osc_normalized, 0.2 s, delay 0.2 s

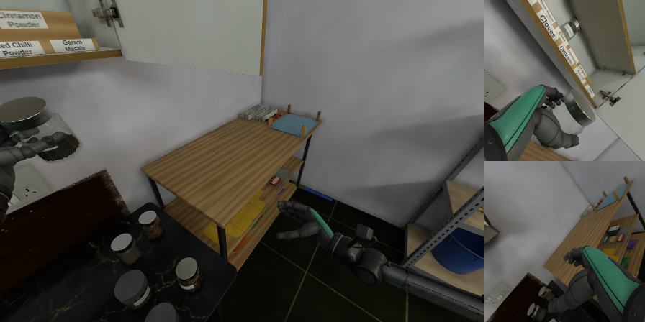R 424 -115 1018, 18 97 -16, 98 -18 1, 91, tips 15 -6 124, 21 99 125, 4 100 125, -12 100 122, -28 99 105. L 434 409 1299, 91 -38 15, -34 -91 -21, 74, tips 15 -2 124, 21 -91 126, 4 -91 125, -13 -91 122, -28 -89 109. Base. Head 0 36. Camera 94 1 1468, 81 0 -59, 0 -100 0

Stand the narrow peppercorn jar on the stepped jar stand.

[0.000, 0.000, 0.000, 0.000, 0.000, 0.000, -0.89, 0.000, 0.000, 0.000, 0.000, 0.000, 0.000, 0.000, 0.000, 0.000, 0.000, 0.000, 0.000, 0.000, 0.000, 0.000, -0.121, 0.243, 0.275, -0.035, -0.016, 0.191, -0.23, 0.000, 0.000, 0.000, 0.000, 0.000, 0.000, 0.000, 0.000, 0.000, -0.002, -0.011, -0.002, 0.008, 0.003, 0.001, 0.000, 0.000, 0.000, 0.000, 0.000]
